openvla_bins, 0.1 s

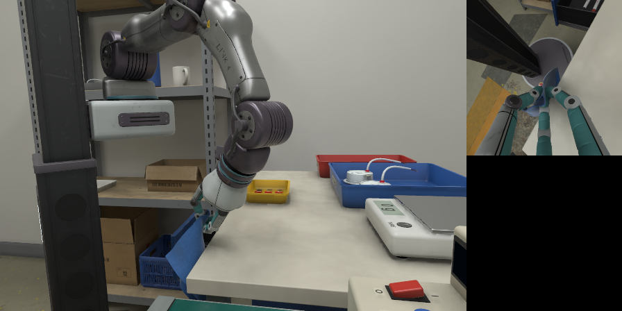R -49 121 557, -39 72 58, 85 52 -7, 1, tips 0 -8 124, 6 4 124, -5 3 124. Camera 987, -3 -99 -14

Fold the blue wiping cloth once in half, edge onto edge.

137 130 128 125 126 129 107 128 128 128 128 128 128 128 128 128
